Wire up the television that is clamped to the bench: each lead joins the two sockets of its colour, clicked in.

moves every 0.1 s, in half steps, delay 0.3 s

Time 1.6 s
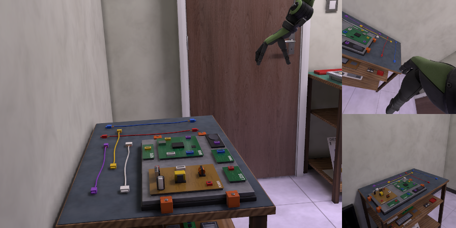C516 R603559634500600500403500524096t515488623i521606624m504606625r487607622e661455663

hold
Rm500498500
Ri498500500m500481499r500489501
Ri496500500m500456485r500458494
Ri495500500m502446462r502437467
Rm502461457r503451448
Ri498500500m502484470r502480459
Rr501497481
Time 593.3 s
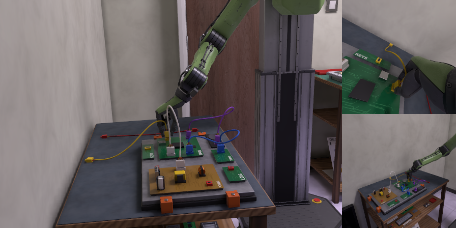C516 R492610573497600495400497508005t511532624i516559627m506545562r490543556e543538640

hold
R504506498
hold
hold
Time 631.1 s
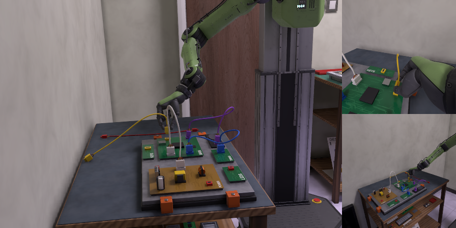C516 R493604574496586450400494497005t515534624i516562625m507545562r490543555e525534666

hold
hold
hold
Rt503516495
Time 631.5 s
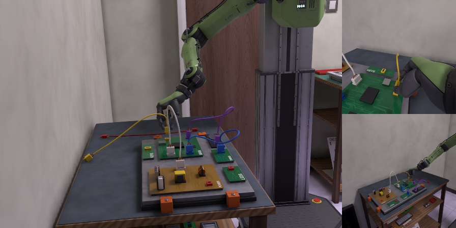C516 R493604574496586450400494497005t515534624i516562625m507545562r490543555e525534666

hold
hold
hold
R500504498504500502500
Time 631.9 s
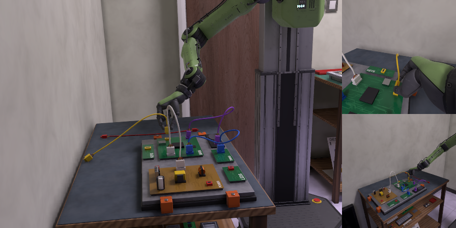C516 R493604574496586450400494497005t516533624i516562625m507545562r490543555e525534666

R502508498509500505500
R502510496511500505500
R504510496511500505500
R502508498510500503500
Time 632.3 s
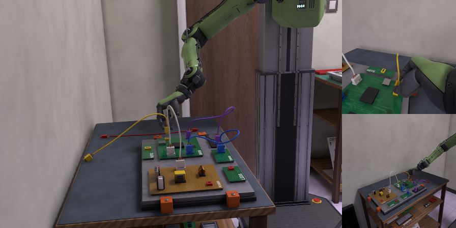C516 R493604574495587451400493497005t516533624i516562625m507545562r490543555e526534666

R502508500508500503500
hold
hold
hold
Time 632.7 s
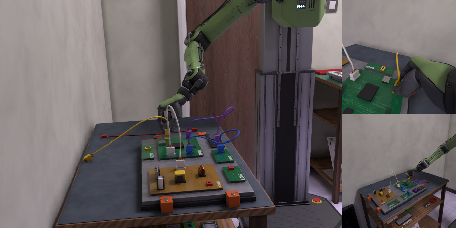C516 R493607574493591458401490496005t516533624i516562625m507545562r490543555e529539663

hold
hold
hold
hold
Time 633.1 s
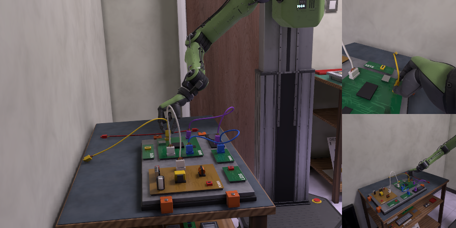C516 R493607574492591459401490496005t516533624i516562625m507545562r490543555e529539663

hold
hold
hold
Rt501517494
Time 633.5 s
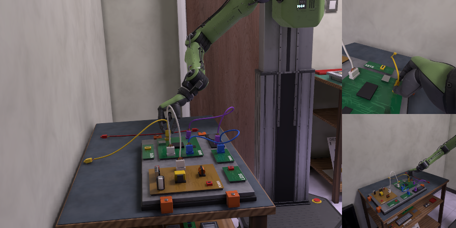C516 R493607574492591459401490496005t516533624i516562625m507545562r490543555e529539663

hold
hold
R500500498502494502500
R500502498504490502500
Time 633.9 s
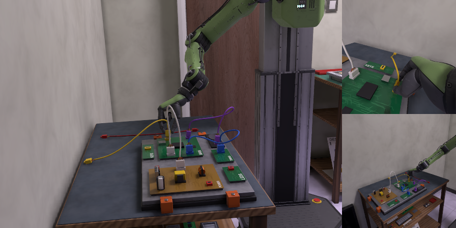C516 R493607574492591459401490496005t516533624i516562625m507545562r490543555e529539663

R498504500504492502500
R500504500
R500504500
R500504500
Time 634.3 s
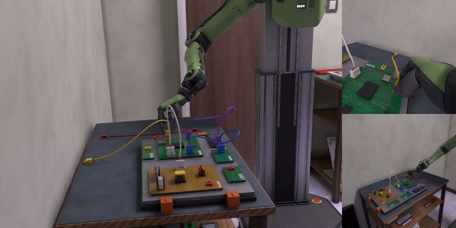C516 R493607574493591460401489493005t516533624i516562625m507545562r490543555e529539663

R500504500502500500500
R500504500
hold
R500506500
